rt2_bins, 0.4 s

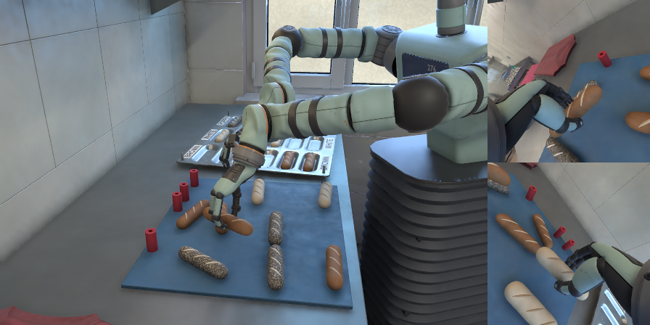R 601 -31 847, 0 0 -100, 98 -19 0, 28, tips 13 19 104, 18 58 105, 3 60 105. L 676 207 846, 0 0 -100, -80 -61 1, 27, tips 13 -19 104, 18 -59 106, 3 -59 106. Base. Camera 801 921 1270, -20 -90 -39, -97 22 -1

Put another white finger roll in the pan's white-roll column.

0 128 128 135 128 128 128 176 128 128 128 128 128 128 128 128 128 128 128 135 128 128 128 217 128 128 128 128 128 128 128 128 128 128 128 128
